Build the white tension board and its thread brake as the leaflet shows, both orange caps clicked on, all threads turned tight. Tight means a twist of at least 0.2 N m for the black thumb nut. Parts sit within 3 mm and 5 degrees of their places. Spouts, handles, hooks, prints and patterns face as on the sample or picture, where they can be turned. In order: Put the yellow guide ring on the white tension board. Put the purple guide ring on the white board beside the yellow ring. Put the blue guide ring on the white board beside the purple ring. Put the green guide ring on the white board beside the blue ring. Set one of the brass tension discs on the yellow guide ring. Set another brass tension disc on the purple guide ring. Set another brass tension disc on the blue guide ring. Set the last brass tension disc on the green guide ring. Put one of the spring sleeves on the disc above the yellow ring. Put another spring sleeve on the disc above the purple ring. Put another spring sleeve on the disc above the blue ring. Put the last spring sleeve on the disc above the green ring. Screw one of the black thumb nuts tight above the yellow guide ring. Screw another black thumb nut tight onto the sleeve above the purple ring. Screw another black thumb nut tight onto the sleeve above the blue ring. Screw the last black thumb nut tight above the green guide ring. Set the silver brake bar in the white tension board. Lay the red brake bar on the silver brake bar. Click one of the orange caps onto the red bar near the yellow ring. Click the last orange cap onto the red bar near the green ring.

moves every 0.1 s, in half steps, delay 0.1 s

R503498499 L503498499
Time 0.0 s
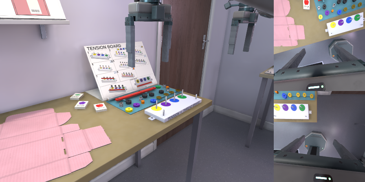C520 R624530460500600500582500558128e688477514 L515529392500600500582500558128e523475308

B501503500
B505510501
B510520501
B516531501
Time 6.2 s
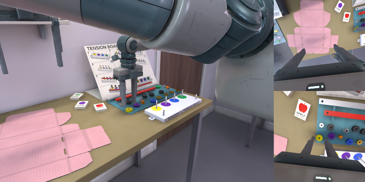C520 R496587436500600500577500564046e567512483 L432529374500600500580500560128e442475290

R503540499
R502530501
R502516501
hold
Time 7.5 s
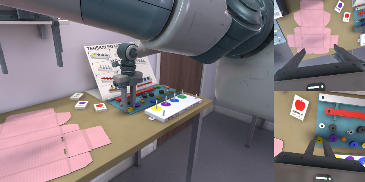C520 R496593436500600500577500564032e567516482 L432529374500600500580500560128e442475290

R518416498
R544404498
R574412497
R603438495
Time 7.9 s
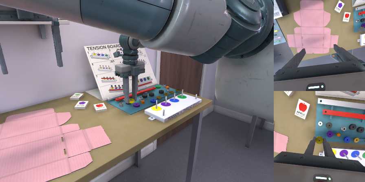C520 R501578436499600501577500564032e570507486 L432529374500600500580500560128e442475290

R622466494498498499500
R625490493
R618506494
R590518494
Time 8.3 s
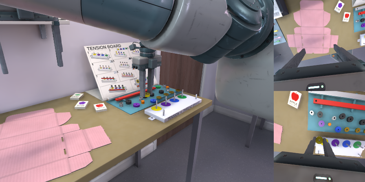C520 R520575435499600500577501564032e582505494 L432529374500600500580500560128e442475290

R560522495
R531518497
Re502500501
hold
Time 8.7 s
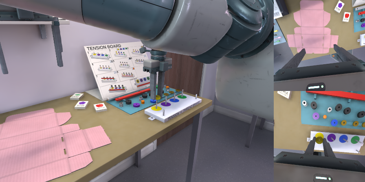C520 R528578435500600500577500564032e586507496 L432529374500600500580500560128e442475290

hold
R503498499
hold
R501500498
R501506498
R501514496
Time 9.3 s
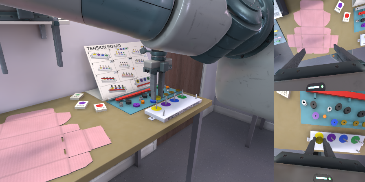C520 R528578435500600500577500564032e586507496 L432529374500600500580500560128e442475290

R503520499
R503524499
R503526499
R503530499
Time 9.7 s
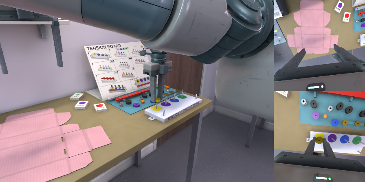C520 R527581435500600500577500564032e586509496 L432529374500600500580500560128e442475290

R503532499
R503536499
R503548499
R504550500
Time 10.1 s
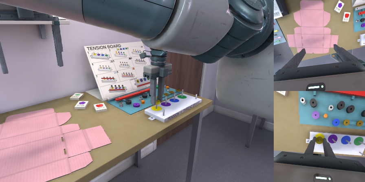C520 R527583434500600500577500564033e586511496 L432529374500600500580500560128e442475290

R502530501
hold
hold
hold
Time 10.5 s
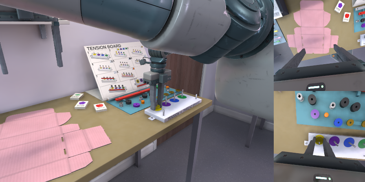C520 R527590435500600500577500564032e587515495 L432529374500600500580500560128e442475290

hold
hold
hold
R503498499500500500512
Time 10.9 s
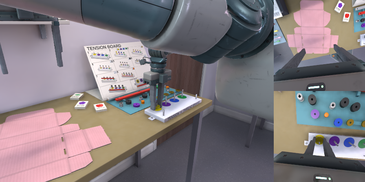C520 R527590435500600500577500564032e587515495 L432529374500600500580500560128e442475290

hold
hold
hold
R502490501
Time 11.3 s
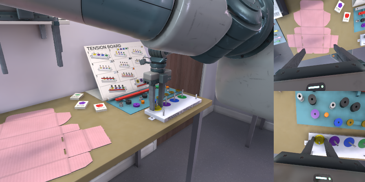C520 R527590434500600500577500564044e587515495 L432529374500600500580500560128e442475290

R503478499
R500454500500498500500
R497426503
R476416517
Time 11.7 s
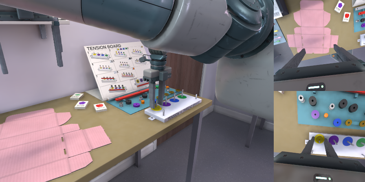C520 R527586434500600500576500565044e586514495 L432529374500600500580500560128e442475290

R448424535
R419454554500498500500
R399484566
R404520564
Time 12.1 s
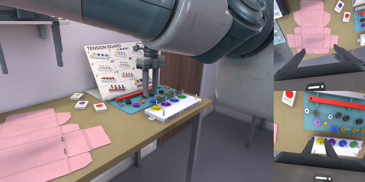C520 R518575440500600500576500565044e584505495 L432529374500600500580500560128e442475290

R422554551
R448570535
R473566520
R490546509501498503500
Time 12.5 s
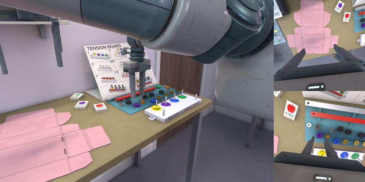C520 R505584449501600499576500565044e578510491 L432529374500600500580500560128e442475290

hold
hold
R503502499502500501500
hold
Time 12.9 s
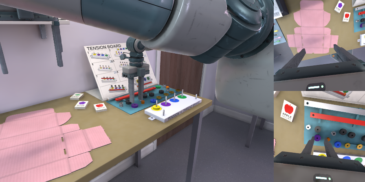C520 R504587449500600500575500566044e578512491 L432529374500600500580500560128e442475290

hold
R494498493
R482498485
R464498471
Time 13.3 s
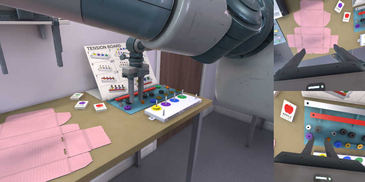C520 R504587449500600500575500566044e578512491 L432529374500600500580500560128e442475290

R451498460500500500503
R451498460
R461498468
R479498481
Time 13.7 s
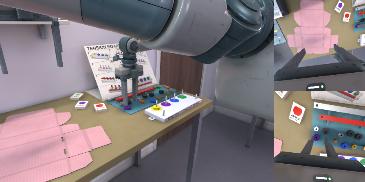C520 R495587442501600500575500566047e569512484 L432529374500600500580500560128e442475290

hold
hold
hold
hold
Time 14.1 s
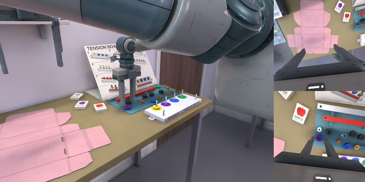C520 R494587441500600500575500566047e568512484 L432529374500600500580500560128e442475290

hold
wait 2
R502510501
R502522501
R502534501
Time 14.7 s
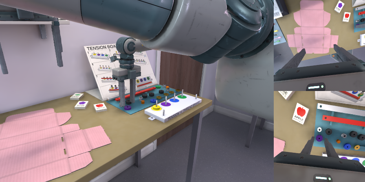C520 R494589441500600500575500566047e568513483 L432529374500600500580500560128e442475290

R500534500
R501524498
R503512499
hold
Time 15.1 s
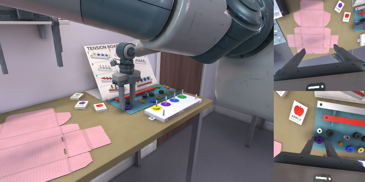C520 R494594441500600500575500566047e568516483 L432529374500600500580500560128e442475290

R503498499500500500460
R503498499500500500460
R503498499500500500467
hold
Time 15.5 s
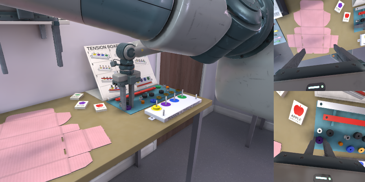C520 R494594441500600500575500566033e568516483 L432529374500600500580500560128e442475290

R502496501
R502484501
R504468501
R511438500500506500500
R523414500500510500500
R554406504500514500500
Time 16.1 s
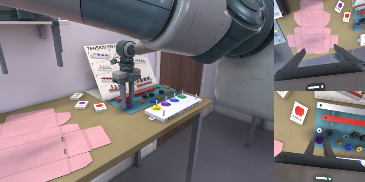C520 R494588442500600500576500565033e568512484 L432529374500600500580500560128e442475290

R587416508500516500500
R613440512500516500500
R630464514498518499500
R638484515498516499500e599490555
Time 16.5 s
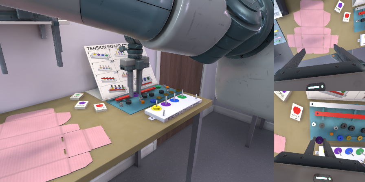C520 R508575443499600501581500558033e580505493 L432529374500600500580500560128e442475290

R641496514499516497500e604496553
R635506512499516497500e600502545
R624512512499518497500
R595520509499518497500
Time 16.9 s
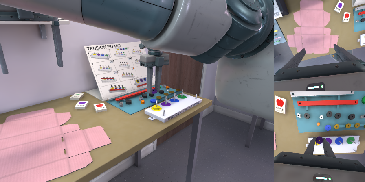C520 R530574445499600500586501550033e597505501 L432529374500600500580500560128e442475290

R564522506501516498500
R534516500
R515508499500506500500
R504502500500502500500
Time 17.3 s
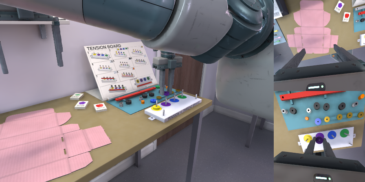C520 R540577447500600500590500543033e603507503 L432529374500600500580500560128e442475290

hold
hold
hold
R503504499
R503510497
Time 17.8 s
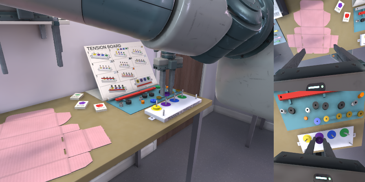C520 R540578447500600500591500542033e603507503 L432529374500600500580500560128e442475290

R503518497
R503522499
R503524499
R503526499
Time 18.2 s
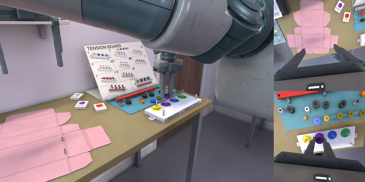C520 R540581446500600500591500542033e603509503 L432529374500600500580500560128e442475290

R503530499
R504536500
R504536501
R502532501
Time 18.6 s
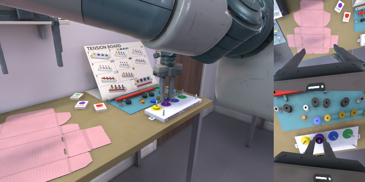C520 R540587446500600500591500542033e603514502 L432529374500600500580500560128e442475290

R502522501
hold
hold
R503498499
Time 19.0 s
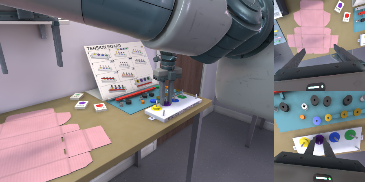C520 R540590446500600500591500542033e604515502 L432529374500600500580500560128e442475290

hold
hold
R503498499500500500512
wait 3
R502490501500504500500
R502476501500510500500
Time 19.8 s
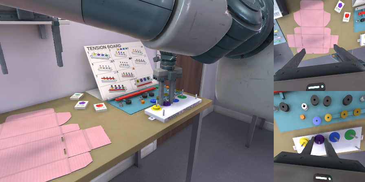C520 R540590446500600500591500542045e604515502 L432529374500600500580500560128e442475290

R499448504500516500500
R494418510500518500500
R474412533500520500500
R448432563500520500500
